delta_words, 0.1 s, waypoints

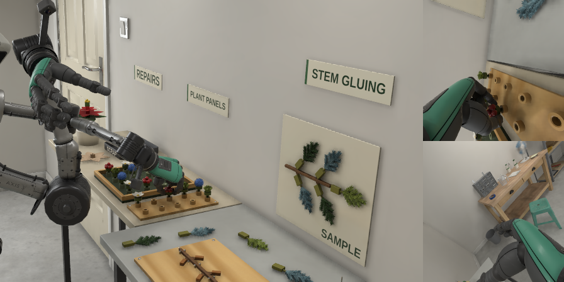R -210 190 870, 88 35 -31, -37 10 -92, 96, tips 15 -12 123, 21 106 124, 4 106 125, -13 107 122, -28 104 102. L -104 576 1413, -4 81 58, -100 0 -7, 9, tips 15 -29 124, 15 -62 126, 6 -43 74, -10 -40 66, -21 -40 59. Base. Camera 1414, 1 28 96, 100 -3 0

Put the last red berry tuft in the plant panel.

R right 0 L right 0 close 9t501492498i502509497m500500498r500500498l500500499 B500500500
